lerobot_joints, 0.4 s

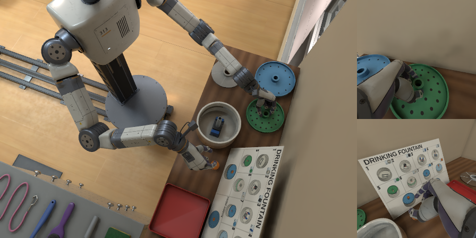R joints 53 22 -40 88 27 -68 82, 724 -91 172, 32 59 -75, 88 -47 0, 19, tips 16 23 124, 15 70 126, 6 43 74, -10 40 66, -22 39 60. L joints 41 21 -27 71 6 -60 87, 762 261 21, 46 -36 -81, -61 -80 0, 15, tips 15 -24 124, 16 -66 125, 7 -43 70, -10 -40 62, -21 -40 56. Torso joints 704. Base. Camera 800 -304 1177, -26 22 -94, 73 69 -4
{"right_j1.pos": 52.9, "right_j2.pos": 22.4, "right_j3.pos": -39.7, "right_j4.pos": 88.4, "right_j5.pos": 27.0, "right_j6.pos": -68.3, "right_j7.pos": 81.9, "right_grip.pos": 19, "right_thumb_x.pos": 15.6, "right_thumb_y.pos": 23.2, "right_thumb_z.pos": 124.2, "right_index_x.pos": 15.2, "right_index_y.pos": 70.3, "right_index_z.pos": 125.5, "right_middle_x.pos": 6.1, "right_middle_y.pos": 43.4, "right_middle_z.pos": 73.8, "right_ring_x.pos": -9.9, "right_ring_y.pos": 40.3, "right_ring_z.pos": 65.8, "right_little_x.pos": -21.5, "right_little_y.pos": 39.3, "right_little_z.pos": 59.9, "left_j1.pos": 40.8, "left_j2.pos": 20.9, "left_j3.pos": -27.4, "left_j4.pos": 70.9, "left_j5.pos": 5.6, "left_j6.pos": -59.8, "left_j7.pos": 87.2, "left_grip.pos": 16, "left_thumb_x.pos": 14.9, "left_thumb_y.pos": -24.4, "left_thumb_z.pos": 124.0, "left_index_x.pos": 16.1, "left_index_y.pos": -66.2, "left_index_z.pos": 125.4, "left_middle_x.pos": 6.6, "left_middle_y.pos": -43.4, "left_middle_z.pos": 70.2, "left_ring_x.pos": -10.1, "left_ring_y.pos": -40.0, "left_ring_z.pos": 62.1, "left_little_x.pos": -21.3, "left_little_y.pos": -39.8, "left_little_z.pos": 56.1, "t1.pos": 704.5, "forward.pos": 0.0, "left.pos": 0.0, "turn_left.pos": 0.0}

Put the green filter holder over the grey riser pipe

{"right_j1.pos": 52.9, "right_j2.pos": 22.5, "right_j3.pos": -39.7, "right_j4.pos": 88.4, "right_j5.pos": 27.0, "right_j6.pos": -68.4, "right_j7.pos": 81.9, "right_grip.pos": 19, "right_thumb_x.pos": 15.8, "right_thumb_y.pos": 22.5, "right_thumb_z.pos": 124.3, "right_index_x.pos": 15.0, "right_index_y.pos": 70.0, "right_index_z.pos": 125.5, "right_middle_x.pos": 6.1, "right_middle_y.pos": 43.4, "right_middle_z.pos": 73.9, "right_ring_x.pos": -9.9, "right_ring_y.pos": 40.4, "right_ring_z.pos": 65.2, "right_little_x.pos": -20.9, "right_little_y.pos": 39.0, "right_little_z.pos": 59.2, "left_j1.pos": 42.0, "left_j2.pos": 22.0, "left_j3.pos": -26.6, "left_j4.pos": 74.4, "left_j5.pos": 8.2, "left_j6.pos": -62.8, "left_j7.pos": 84.7, "left_grip.pos": 1, "left_thumb_x.pos": 15.9, "left_thumb_y.pos": -32.4, "left_thumb_z.pos": 123.0, "left_index_x.pos": 16.1, "left_index_y.pos": -59.2, "left_index_z.pos": 123.4, "left_middle_x.pos": 6.6, "left_middle_y.pos": -43.5, "left_middle_z.pos": 66.0, "left_ring_x.pos": -10.0, "left_ring_y.pos": -41.1, "left_ring_z.pos": 58.2, "left_little_x.pos": -20.9, "left_little_y.pos": -40.5, "left_little_z.pos": 52.7, "t1.pos": 704.6, "forward.pos": -0.1, "left.pos": 0.0, "turn_left.pos": 0.0}
